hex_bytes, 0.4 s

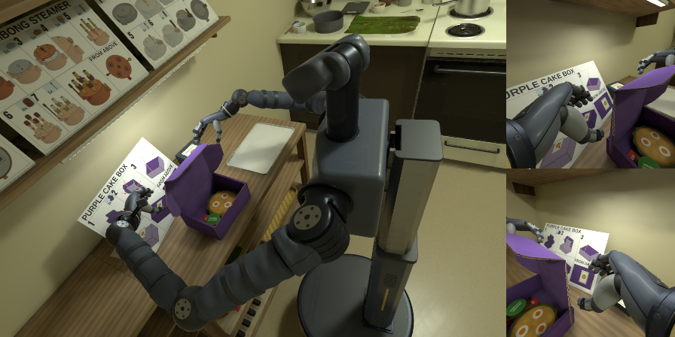R -344 728 921, -34 75 -57, -94 -32 14, 62, tips 15 8 124, 20 85 125, 4 85 125, -13 86 122, -27 88 110. L -500 728 644, 31 75 59, 60 33 -73, 62, tips 15 -8 124, 21 -85 125, 4 -85 125, -12 -86 122, -27 -88 109. Base. Camera 950, -15 70 70, 98 20 0

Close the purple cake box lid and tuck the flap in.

7FD80481780980B7E95BB80080080080080080080080080080080080080D7F08087FB7F38127F480E806594800800800800800800800800800800800800800800800800800800
